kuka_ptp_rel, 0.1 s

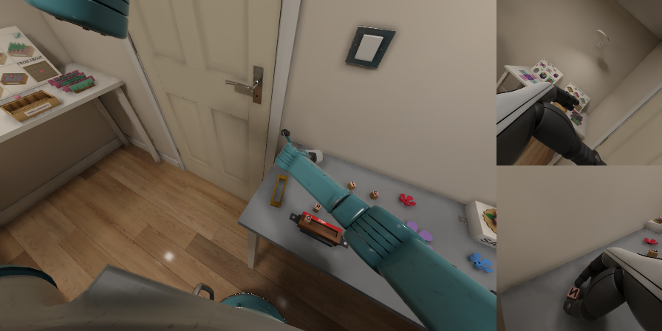R joints 58 -7 -60 43 -12 -76 141, 667 -68 25, 58 17 -80, 28 -96 0, 15, tips 15 26 124, 15 69 125, 6 43 74. L joints -3 147 32 134 -115 106 28, 451 368 542, 93 35 -10, 35 -94 0, 96, tips 15 12 123, 21 -106 124, 4 -106 125. Torso joints 310. Base. Camera 141 20 560, 62 17 -77, 26 -96 0

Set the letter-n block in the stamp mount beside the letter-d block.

R: PTP_REL {A1 -0.04, A2 0.05, A3 0.07, A4 0.06, A5 -0.05, A6 0.01, A7 -0.04}
R: GRIP(17.3)
